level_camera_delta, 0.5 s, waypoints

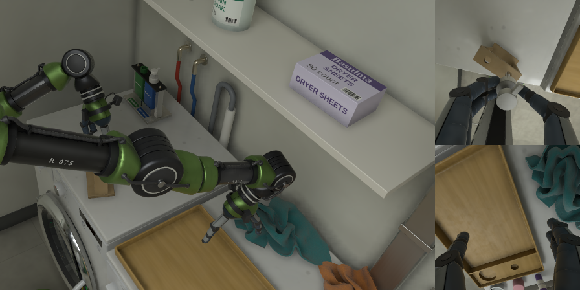R 188 948 701, 0 100 0, 93 0 36, 126, tips 0 -75 146, 12 74 147, -12 74 147. L -205 879 918, 1 100 0, 72 0 -69, 27, tips 0 23 145, 12 -21 147, -12 -21 146. Base. Camera 1086, 10 67 73, 99 -15 0

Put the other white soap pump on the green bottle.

R500500500 L500418506501500500486t500486495i500513496m500511497 B500500500
